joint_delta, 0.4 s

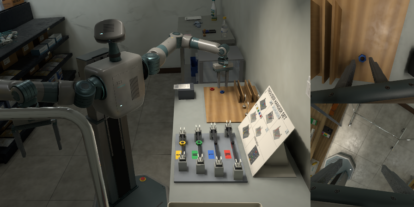R joints 61 124 -43 128 -64 97 -135, 220 -565 284, 0 0 -100, -54 -84 0, 128. L joints 84 113 -92 101 91 -81 -49, 253 750 64, 0 0 -100, -60 -80 0, 44. Torso joints 693. Base. Camera 1255 -946 974, -62 63 -47, 74 67 -8

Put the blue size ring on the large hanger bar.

R499500504498502502500500 L498497474497496527500500 T498 B500500500
